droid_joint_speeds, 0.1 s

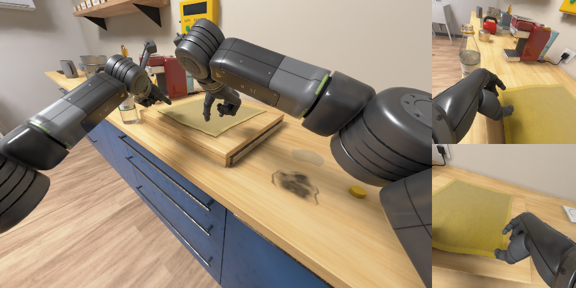R joints 130 5 -88 59 -114 98 -70, 698 -37 110, 31 21 -93, 57 -82 0, 24, tips 15 20 125, 15 74 126, 6 44 75, -10 40 66, -22 39 60. L joints 114 16 -69 45 -131 61 -85, 850 149 109, 55 -51 -66, -68 -73 0, 24, tips 15 -20 124, 15 -74 125, 6 -43 74, -10 -40 66, -21 -39 60. Torso joints 118. Head -4 16. Camera 233 -6 296, 85 -7 -53, -7 -100 2

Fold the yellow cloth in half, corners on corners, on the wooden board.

[0.00, 0.00, 0.00, 0.00, 0.00, 0.00, 0.00, 0.75, 0.000, 0.000, 0.000, 0.000, 0.000, 0.000, 0.000, 0.000, 0.000, 0.000, 0.000, 0.000, 0.000, 0.000, 0.000, 0.00, 0.00, 0.00, 0.00, 0.00, 0.00, 0.00, 0.75, 0.000, 0.000, 0.000, 0.000, 0.000, 0.000, 0.000, 0.000, 0.000, 0.000, 0.000, 0.000, 0.000, 0.000, 0.000, 0.000, 0.00, 0.00]
